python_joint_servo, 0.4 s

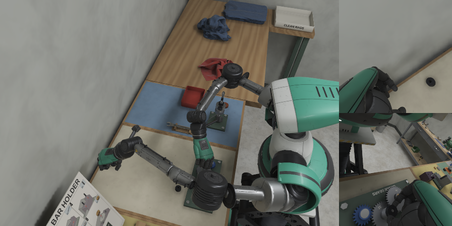R joints 102 32 -92 109 122 -65 -55, 347 39 73, 0 0 -100, -57 82 0, 9, tips 15 30 124, 16 65 125, 6 44 71, -10 40 63, -21 39 57. L joints 118 27 -120 63 92 -49 39, 717 186 102, 1 0 -100, -100 -1 -1, 22, tips 15 -21 124, 15 -73 125, 6 -43 74, -10 -41 65, -21 -39 59. Torso joints 225. Base. Camera 330 856 1142, 16 -70 -70, -96 -26 4
right.servo_j([1.777, 0.556, -1.614, 1.896, 2.132, -1.137, -0.962])
right.gripper.move(0.009)
right.move_thumb(0.015, 0.030, 0.124)
right.move_index(0.016, 0.065, 0.125)
right.move_middle(0.006, 0.044, 0.071)
right.move_ring(-0.010, 0.040, 0.063)
right.move_little(-0.021, 0.039, 0.057)
left.servo_j([2.062, 0.477, -2.100, 1.096, 1.612, -0.854, 0.686])
left.gripper.move(0.022)
left.move_thumb(0.015, -0.021, 0.124)
left.move_index(0.015, -0.073, 0.125)
left.move_middle(0.006, -0.043, 0.074)
left.move_ring(-0.010, -0.041, 0.065)
left.move_little(-0.021, -0.039, 0.059)
torso.move(0.225)
base.move(0.000, 0.000, 0.000)

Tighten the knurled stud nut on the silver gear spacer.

right.servo_j([1.969, 0.674, -1.795, 2.132, 1.866, -0.792, -0.280])
right.gripper.move(0.000)
right.move_thumb(0.019, 0.054, 0.115)
right.move_index(0.020, 0.040, 0.115)
right.move_middle(0.006, 0.044, 0.066)
right.move_ring(-0.010, 0.040, 0.058)
right.move_little(-0.021, 0.040, 0.053)
left.servo_j([2.061, 0.476, -2.098, 1.092, 1.614, -0.854, 0.683])
left.move_index(0.015, -0.072, 0.125)
left.move_middle(0.006, -0.044, 0.074)
left.move_little(-0.022, -0.040, 0.059)
